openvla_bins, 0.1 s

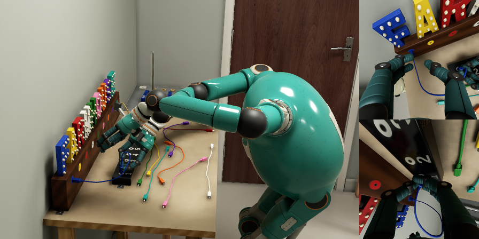R -201 166 1754, -58 80 -13, 79 53 -30, 0, tips 0 -8 144, 12 -5 141, -12 12 147. L -241 85 1585, -73 61 31, 37 -3 93, 22, tips 0 20 145, 12 -19 147, -12 -19 146. Base. Camera 1744, 3 -92 -39

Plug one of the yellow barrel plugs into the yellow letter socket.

128 128 128 128 128 128 0 128 123 133 128 129 130 128 132 131 128 128 128 128 128 128 44 128 128 128 128 128 128 128 128 128 128 128 128
